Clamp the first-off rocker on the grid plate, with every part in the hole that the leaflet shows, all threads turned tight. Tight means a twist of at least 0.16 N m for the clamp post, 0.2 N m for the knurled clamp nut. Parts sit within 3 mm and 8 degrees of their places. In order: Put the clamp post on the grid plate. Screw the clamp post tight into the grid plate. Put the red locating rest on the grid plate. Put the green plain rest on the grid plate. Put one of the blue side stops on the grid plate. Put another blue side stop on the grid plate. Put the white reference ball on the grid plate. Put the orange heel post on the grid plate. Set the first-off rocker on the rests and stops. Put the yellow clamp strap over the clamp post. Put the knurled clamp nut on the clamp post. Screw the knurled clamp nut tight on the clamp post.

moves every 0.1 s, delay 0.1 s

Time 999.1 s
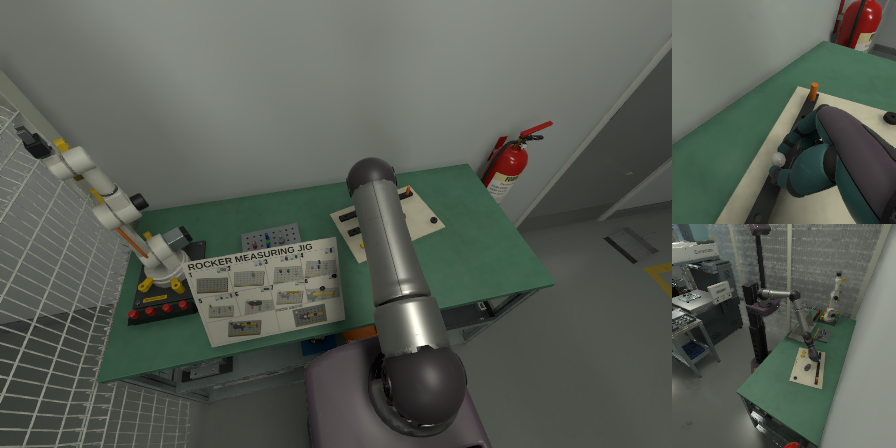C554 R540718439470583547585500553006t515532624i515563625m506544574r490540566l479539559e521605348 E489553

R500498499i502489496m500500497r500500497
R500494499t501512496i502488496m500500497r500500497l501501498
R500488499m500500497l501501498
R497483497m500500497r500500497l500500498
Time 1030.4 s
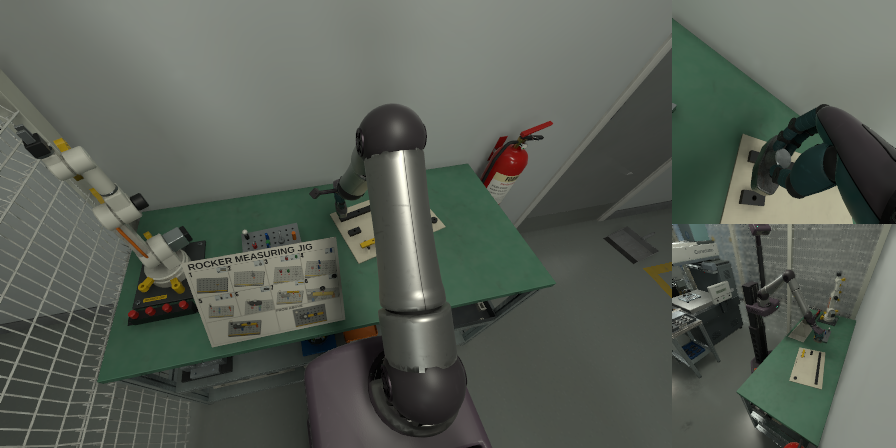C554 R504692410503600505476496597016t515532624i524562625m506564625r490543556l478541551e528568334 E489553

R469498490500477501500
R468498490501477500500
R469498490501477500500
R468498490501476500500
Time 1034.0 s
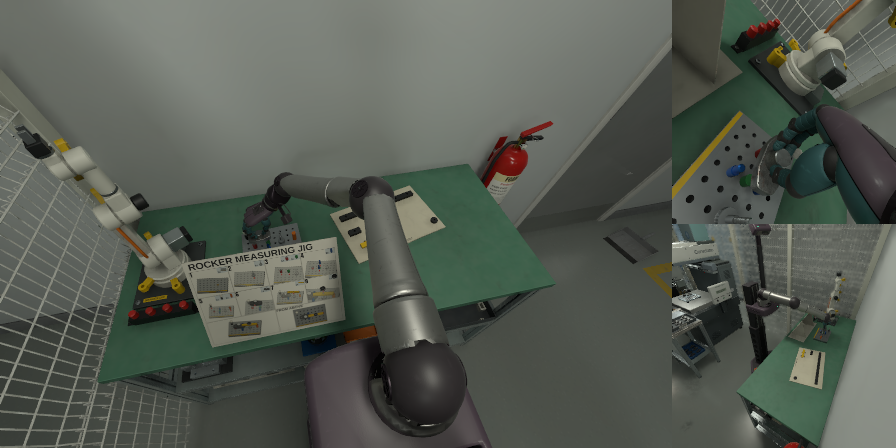C554 R434710391491599505407493465016t515532624i524562625m506564625r490543556l478541551e522619350 E489553

R499503498494508492500
R500504498496506495500
R501504499
R501503499
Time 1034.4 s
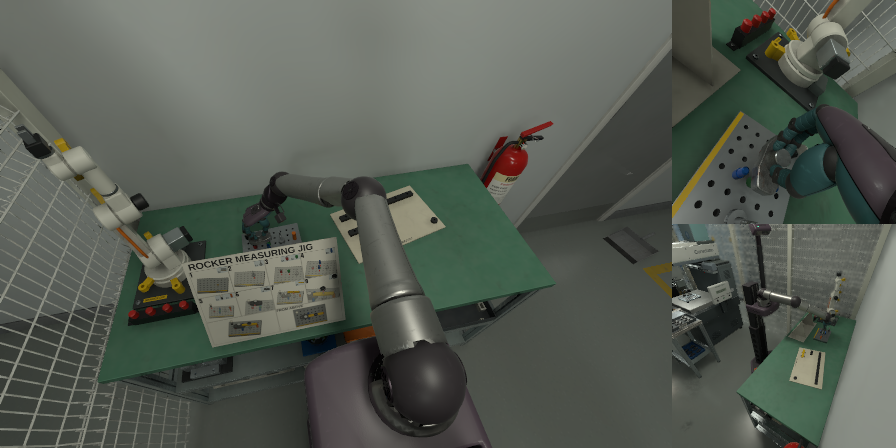C554 R434711390499600499404499473016t515532624i524562625m506564625r490543556l478541551e518619349 E489553

R501502499
hold
hold
hold
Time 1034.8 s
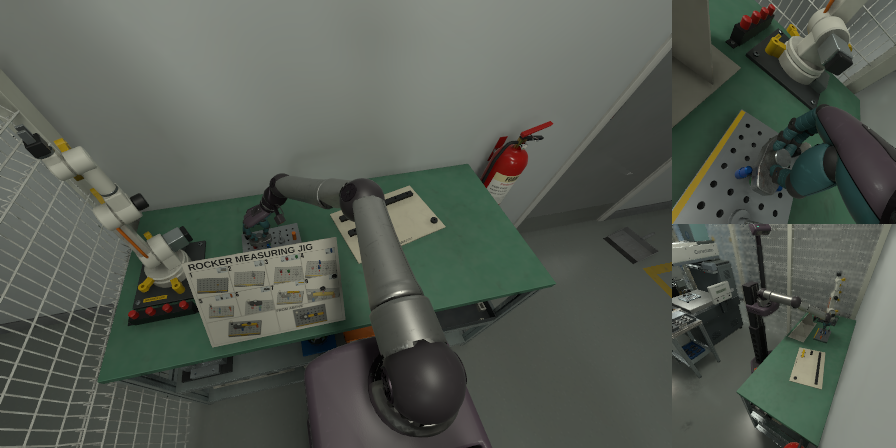C554 R434713390499600498403499474016t515532624i524562625m506564625r490543556l478541551e518620349 E489553

hold
R501501499500500499500
R501504499
R501506499
R502507499t502516495i499492498m500491497
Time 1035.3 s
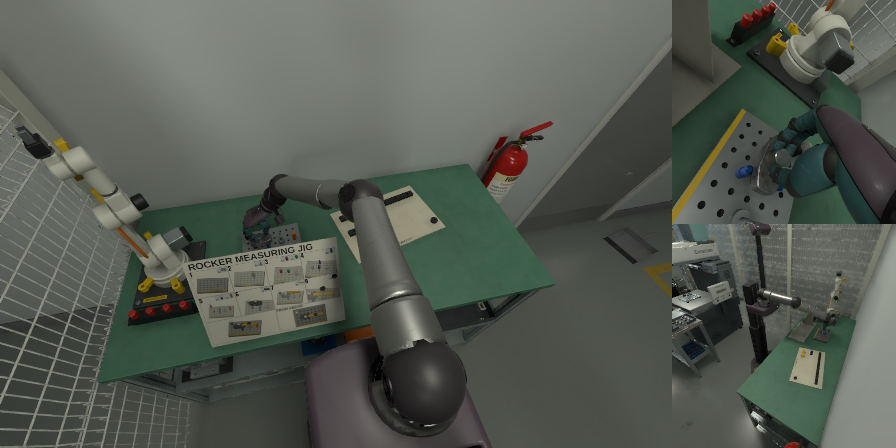C554 R434714390500600498403500474016t515532624i524562625m506564625r490543556l478541551e517621349 E489553

Rt501505499i500497499m500497499
R502501499500500500500t500499500i500501500m500501500
Rt500497500i500504500m500503500
Rt500495500i499505500m500505500
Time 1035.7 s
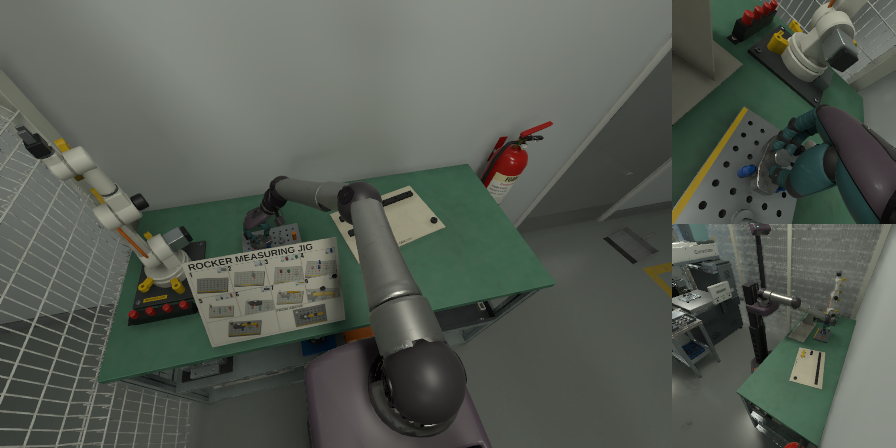C554 R434716391500600498403500474019t515531624i524564625m506565626r490543556l478541551e516622349 E489553

Rt500491500i499509500m500509500r500498504l500500503
R501499499i500507500m500507500r500499503l500499503
Rt500495500i500504500m500503500r500498507l501498506
Rt500499500m500499500l500499503
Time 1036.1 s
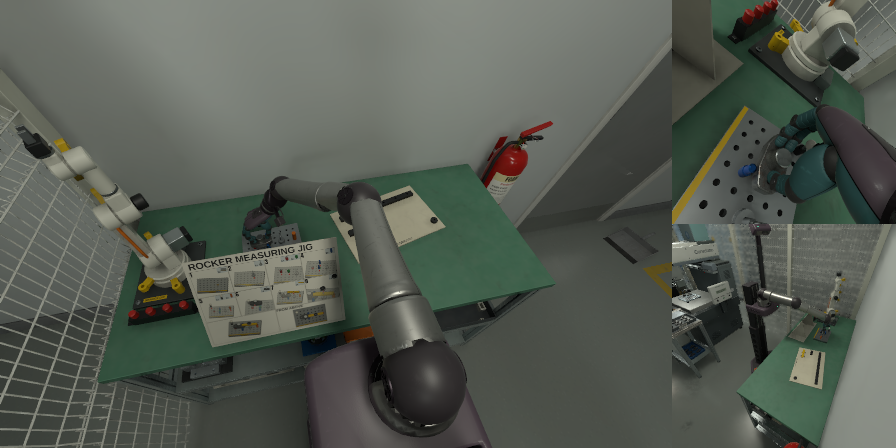C554 R434716391500600498403500474035t515522624i524572625m506574625r490542559l478541553e516622349 E489553

Rr500500504
Rr500500502l500500502
Rr500500502
R501498499
Rr500500502l500500502
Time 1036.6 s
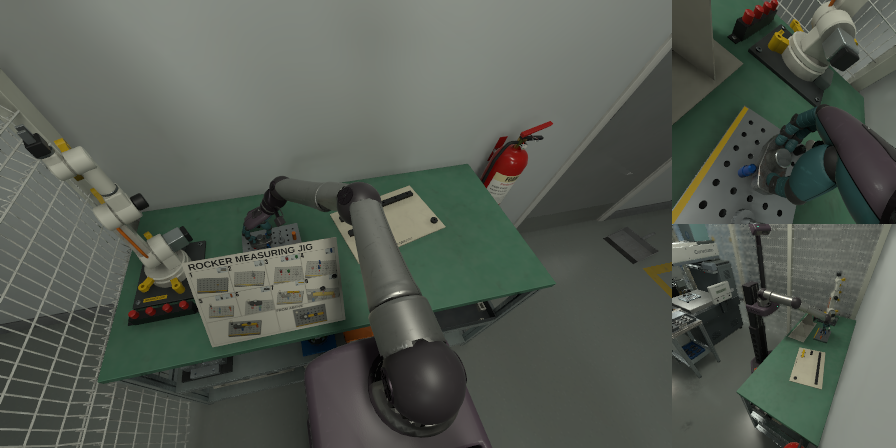C554 R434716391500600498403500474035t515522624i524572625m506572625r490541565l478540558e516622349 E489553

hold
hold
R502488499l501499501
R504477500500501500500t500498500i500501500m500501500
R517470506500504500500
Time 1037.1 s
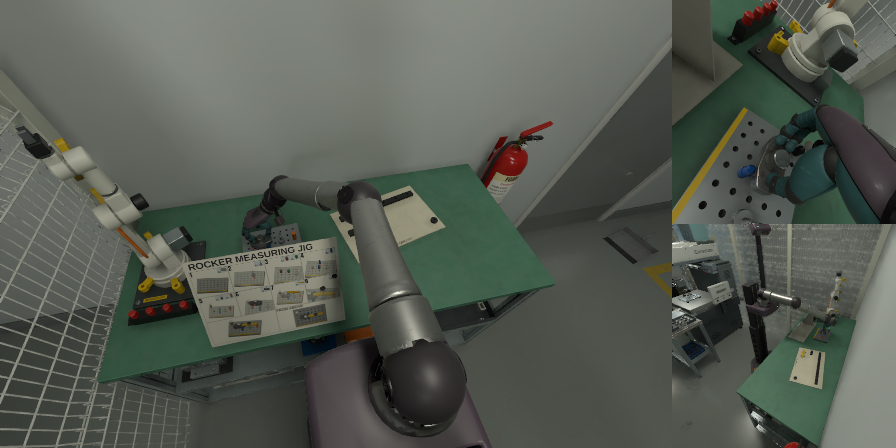C554 R434713390500600498403500474035t515522624i524572625m506572625r490541566l479539560e517619349 E489553

R533472511500509500500
R547479517500515500500
R554487519500519500500
R555494519500522500500
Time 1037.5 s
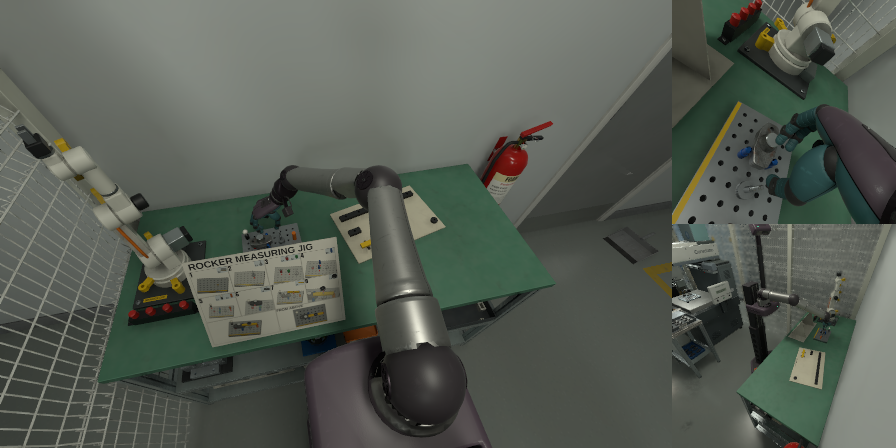C554 R447705396500600498401500489038t515520624i524573625m506573626r490541566l479539560e529609350 E489553

R555497519500522500500
R556498518500523500500
R557499517500523500500
R558500513500523500500
